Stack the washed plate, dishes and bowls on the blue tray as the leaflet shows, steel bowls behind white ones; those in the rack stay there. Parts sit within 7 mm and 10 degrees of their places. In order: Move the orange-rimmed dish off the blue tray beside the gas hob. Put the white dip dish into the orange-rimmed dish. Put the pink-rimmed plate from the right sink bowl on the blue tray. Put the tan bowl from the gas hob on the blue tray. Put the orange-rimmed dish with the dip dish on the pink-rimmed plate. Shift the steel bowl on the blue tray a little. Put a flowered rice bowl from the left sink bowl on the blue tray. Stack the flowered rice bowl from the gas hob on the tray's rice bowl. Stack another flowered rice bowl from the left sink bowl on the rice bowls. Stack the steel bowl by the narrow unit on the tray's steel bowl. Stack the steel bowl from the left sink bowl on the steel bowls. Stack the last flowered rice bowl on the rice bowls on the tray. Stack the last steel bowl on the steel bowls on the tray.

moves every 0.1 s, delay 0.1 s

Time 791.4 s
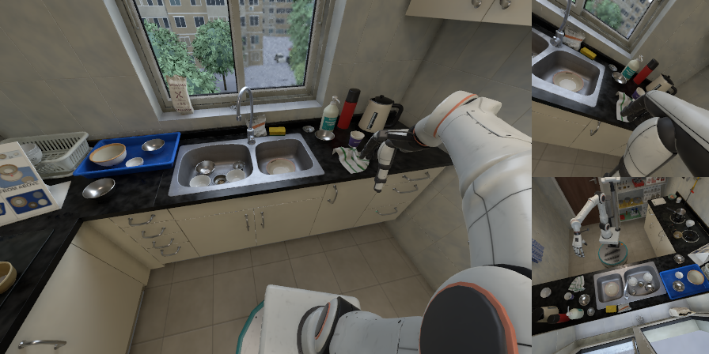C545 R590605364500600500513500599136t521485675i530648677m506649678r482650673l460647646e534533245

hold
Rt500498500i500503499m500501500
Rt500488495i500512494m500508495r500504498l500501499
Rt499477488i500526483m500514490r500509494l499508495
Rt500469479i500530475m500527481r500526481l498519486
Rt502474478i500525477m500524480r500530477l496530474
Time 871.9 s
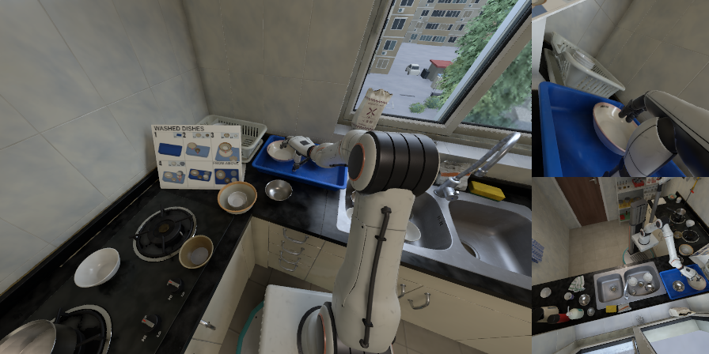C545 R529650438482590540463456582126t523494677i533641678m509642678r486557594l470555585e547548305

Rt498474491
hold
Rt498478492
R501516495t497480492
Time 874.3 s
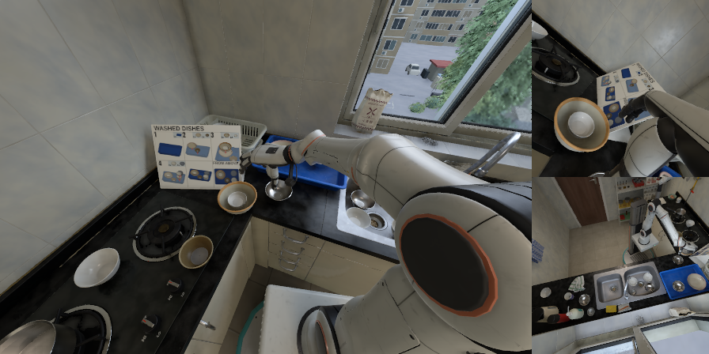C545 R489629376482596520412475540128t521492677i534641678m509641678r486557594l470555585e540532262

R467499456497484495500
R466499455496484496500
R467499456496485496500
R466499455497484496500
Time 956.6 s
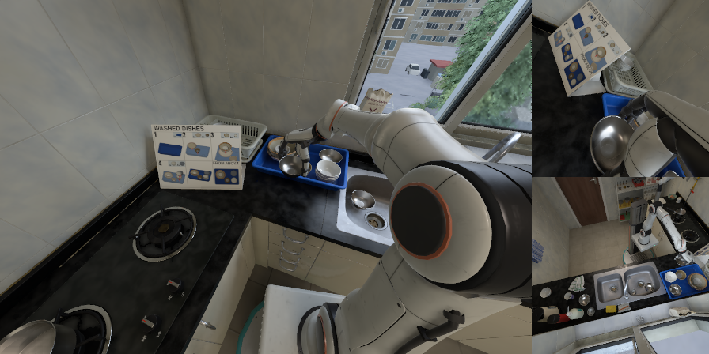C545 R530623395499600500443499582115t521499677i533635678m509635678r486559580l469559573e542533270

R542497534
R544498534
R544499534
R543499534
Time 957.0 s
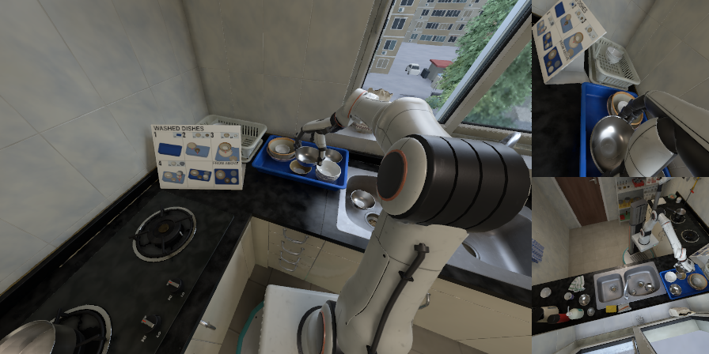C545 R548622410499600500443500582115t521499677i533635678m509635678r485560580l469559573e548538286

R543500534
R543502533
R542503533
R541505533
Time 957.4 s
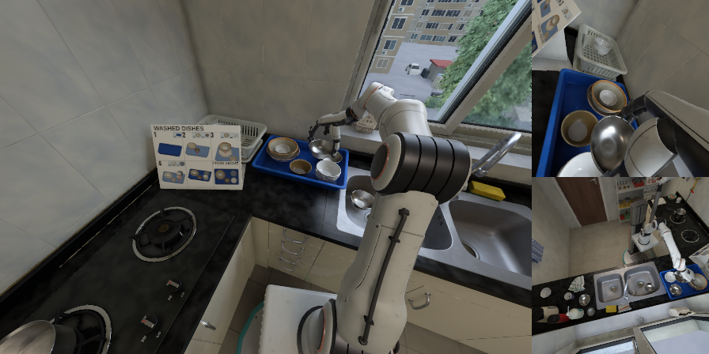C545 R567622425499600499443500582115t521499677i533635678m509635678r485560580l469559573e556548303

R540509532
R537514530
R527518521
R514518512
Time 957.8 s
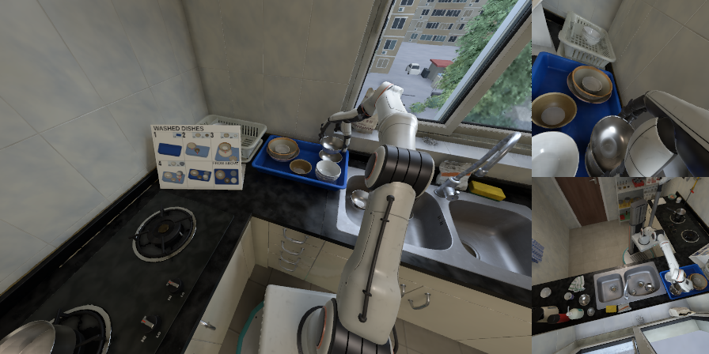C545 R583627439499600499443500582115t521499677i533635678m509635678r485560580l469559573e566565318

R504510504
hold
hold
R500498499501501499500
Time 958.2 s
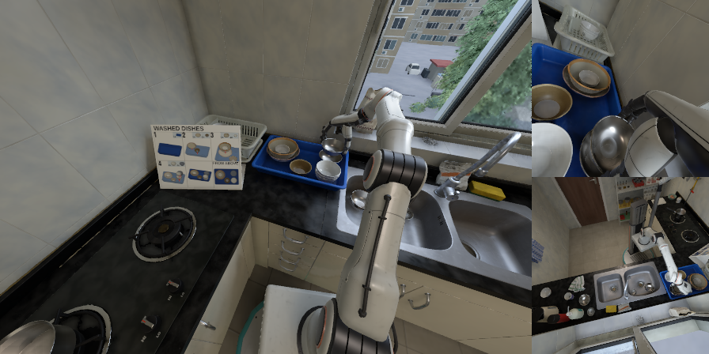C545 R586632441499600500443500582115t521499677i533635678m509635678r485560580l469559573e569571322

hold
R499504499
R498516499
R498526500t499514501i500492501r500501499
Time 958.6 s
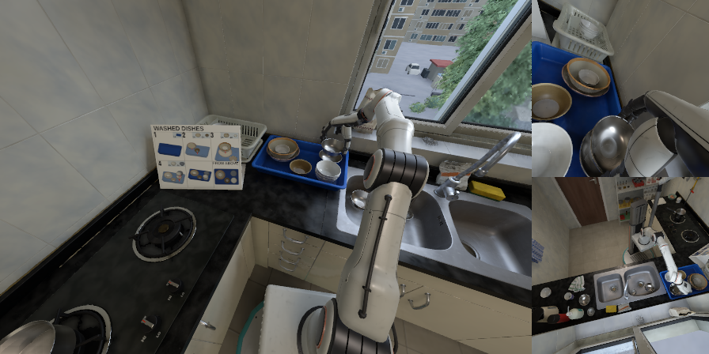C545 R586633441500600501444499583115t521499677i533635678m509635678r485560580l469559573e568569321

R499529500
R499525499
R499516498
R500508498
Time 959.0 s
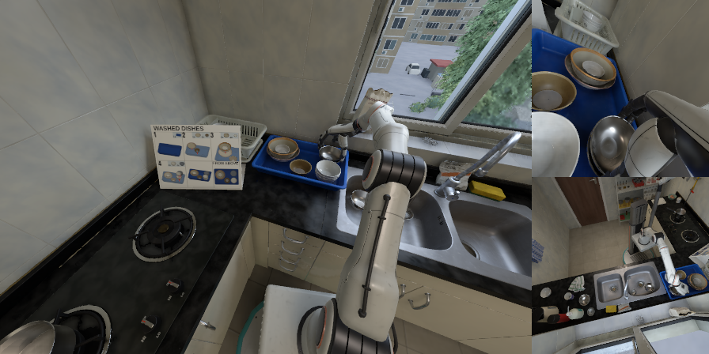C545 R585645441500600500444500583115t520499677i534635678m509635678r486561579l469559572e568570322

hold
hold
Rt502515501
hold
hold
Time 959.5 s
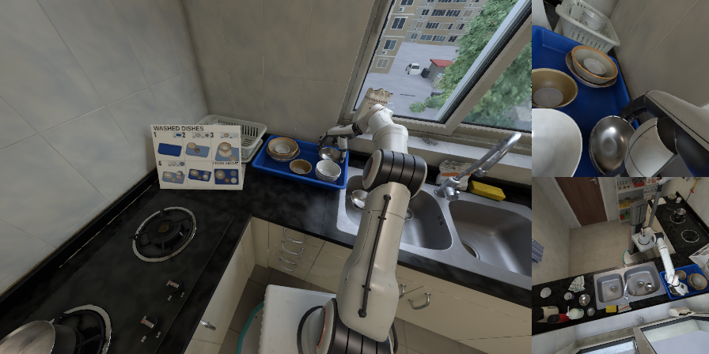C545 R585647441500600501444499583115t520499677i534635678m509635678r486561579l469559572e568570322

hold
R499498499
hold
R499499499
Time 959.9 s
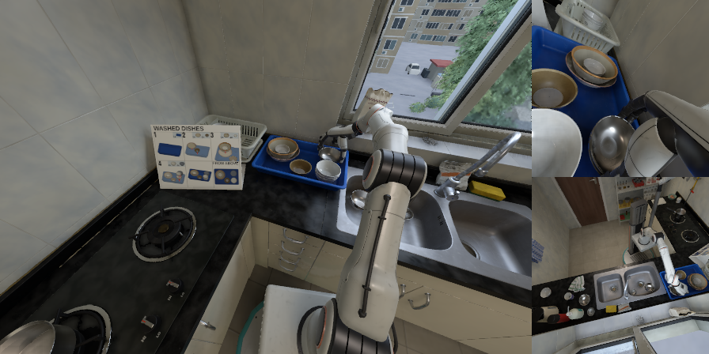C545 R585646441500600501444499583115t521499677i534635678m509635678r486561579l469559572e568570322

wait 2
Rt501511501i499494501m500495500
Rt500504500i500498500m500498500
Rt500499500i500501500m500501500
Rt500499500i500501500m500502500
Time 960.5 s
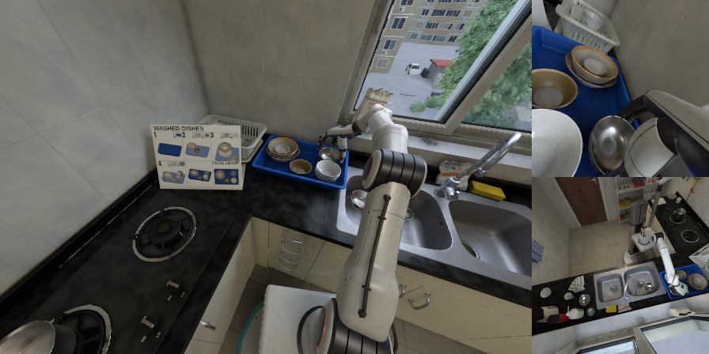C545 R585647441500600501444499583116t521498676i534635678m509635678r486561579l469559572e568570322

Rt500499500i500502500m500502500
Rt500498500i500502500m500503500
Rt500494500i500506500m500505500r500499502l500499502
Rt500492500i500504501m500508500r500496504l500500504
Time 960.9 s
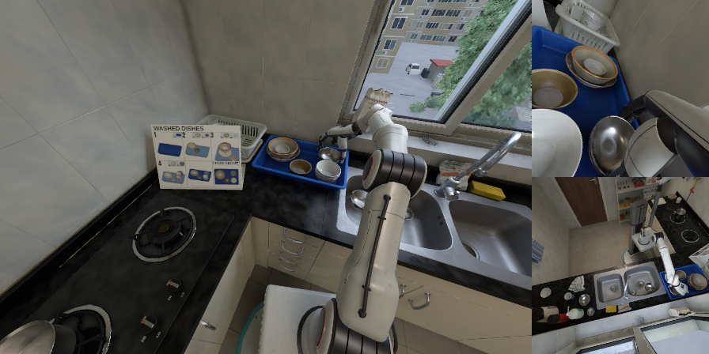C545 R585647441500600501444499583121t521495676i534638678m509638678r486561579l469559572e568570322

Ri500503501r500497509l501497507
Rt500497500i500503500r500499506l501498504
Rr500500504l501497507
Rr500500503l501499505
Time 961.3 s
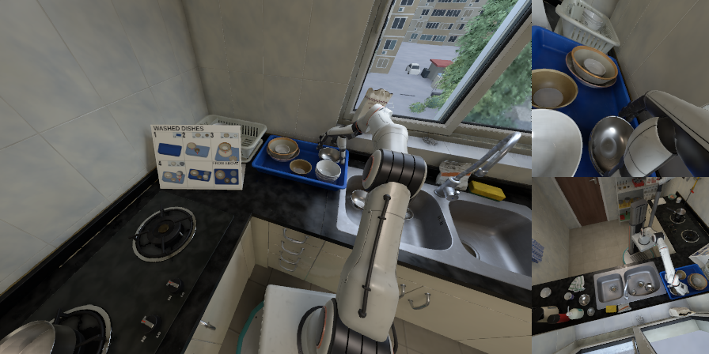C545 R585646441500600501444499583136t521487676i534644679m509645678r486557587l469557579e568570322

R500498499l501498504
Rr500500503l501500502
R500496499r500500503
R500487500r500500503
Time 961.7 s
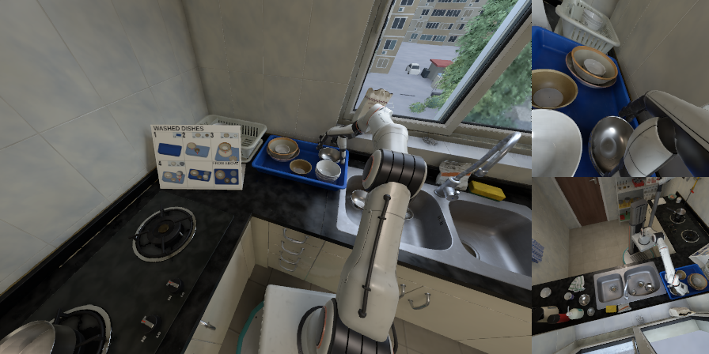C545 R585646441500600501444499583136t521488676i534645678m509645678r486557591l470555584e568570322

R500477499
R504473495500505500500
R508477491500510500500r500500501
R511484487500515500500
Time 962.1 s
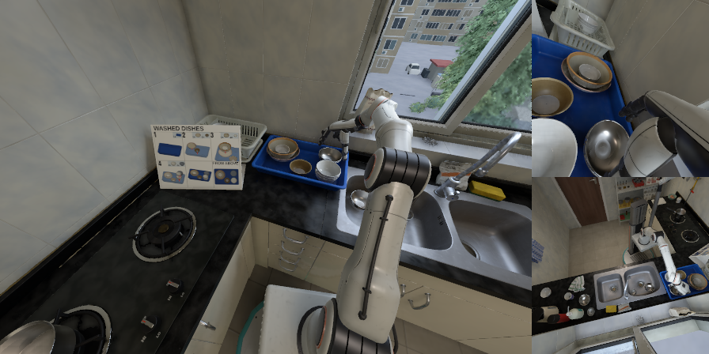C545 R586637440500600501448499585136t521488676i534645678m509645678r486557593l470555584e568568320

R513492485500518500500
R514497485500519500500
R514498485500519500500
R513498484500518499500
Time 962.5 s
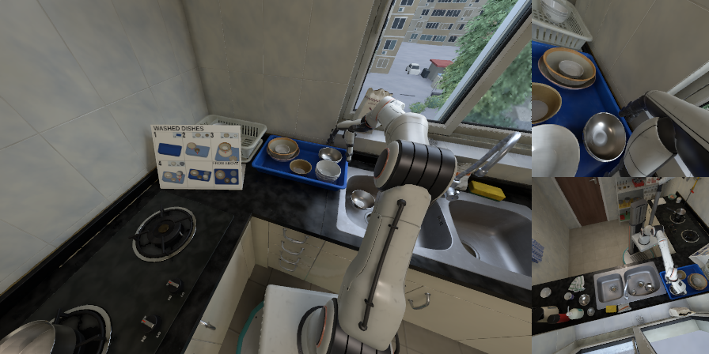C545 R592635434499600501473499596136t521488676i534645678m509645678r486557594l470555584e565557311

R514497484499518499500
R514498484499518499500
R514499485500519499500
R513499485500519499500
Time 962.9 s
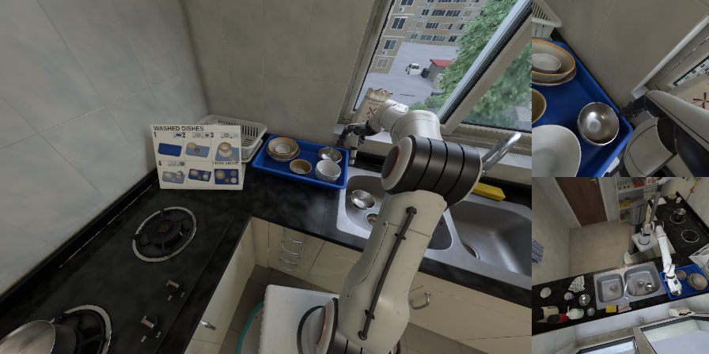C545 R598634428499600500501500600136t521488676i534645678m509645678r486557594l470555584e562550304

R513498485499518499500
R513498485499518499500
R514499485499518499500
R514499485499518499500
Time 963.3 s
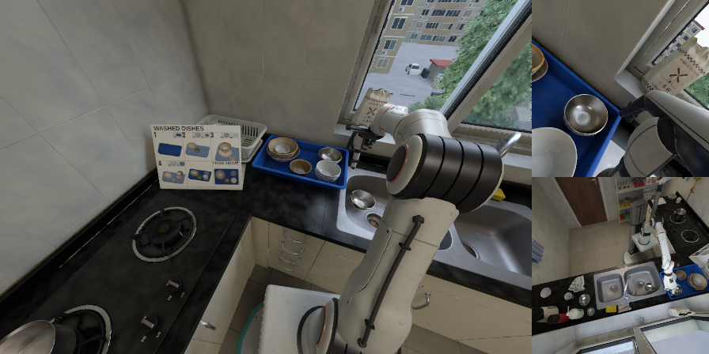C545 R604634422499600501529500596136t521488676i534645678m509645678r486557594l470555584e560546298

R513499485499518498500
R513500484499519498500
R513501485499519499500
R514503485499519499500
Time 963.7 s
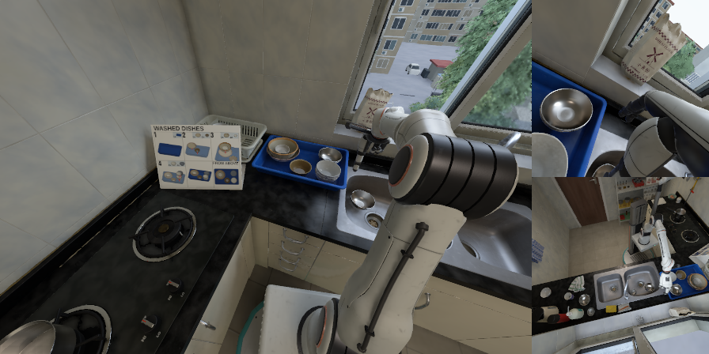C545 R611634415499600501555500583136t521488676i534645678m509645678r486557594l470555584e558543294

R514504485499518499500
R513506485499518499500
R514507485498518499500
R514510485498519499500
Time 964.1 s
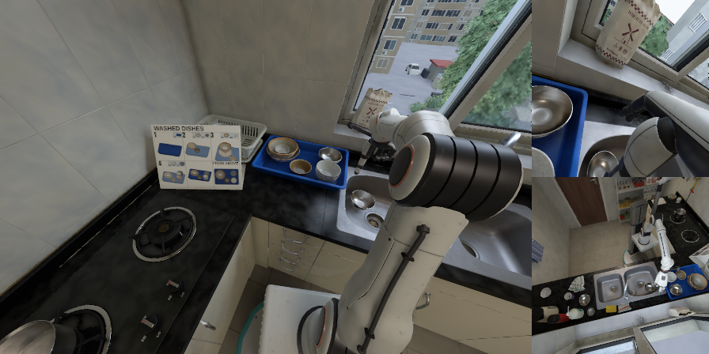C545 R617637409499600501576500565136t521488676i534645678m509645678r486557594l470555584e557542292

R514513485499519499500
R514517484499519499500
R514522484498518499500
R513532485498518499500
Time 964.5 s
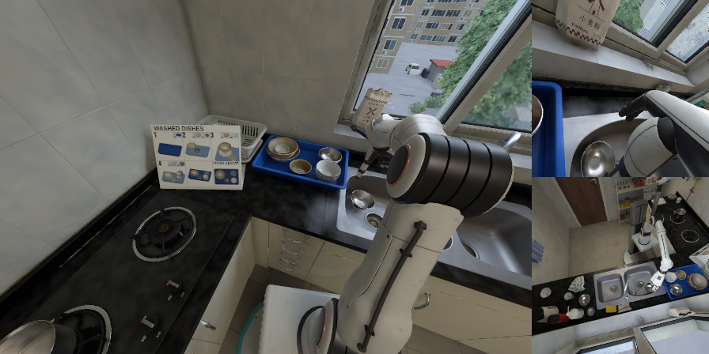C545 R623643403499600501592501540136t521488676i534645678m509645678r486557594l470555584e557543294

R512541486499517499500
R509548489499513499500
R506549492499508499500
R503542495
